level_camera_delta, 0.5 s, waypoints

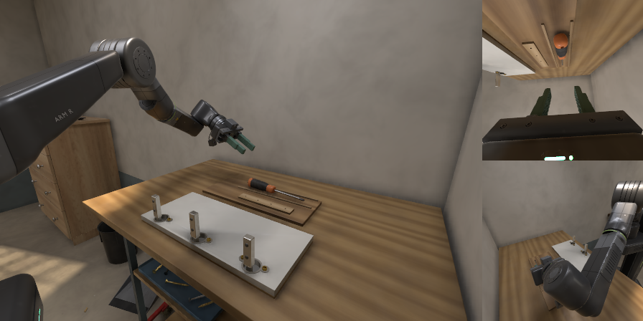R 17 172 726, 69 50 -52, 60 0 80, 44. Base. Camera 1120, 0 28 96, 100 1 0

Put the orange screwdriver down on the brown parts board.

R496487504500500500500 B500500500
